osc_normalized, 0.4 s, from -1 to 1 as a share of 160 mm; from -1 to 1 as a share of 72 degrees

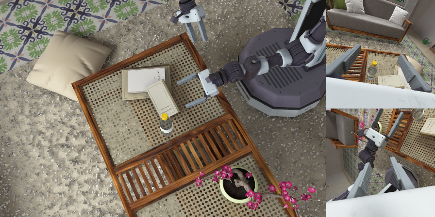R 571 -5 876, -2 67 -74, 49 -64 -59, 50. L 711 122 733, 96 -14 -26, -14 -99 0, 104. Camera 989 757 2193, -11 -39 -92, -90 43 -8

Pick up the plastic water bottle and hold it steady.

[0.004, 0.000, -0.230, 0.000, 0.000, 0.000, 0.04, -0.003, -0.001, -0.223, 0.000, 0.000, 0.000, -1.00]
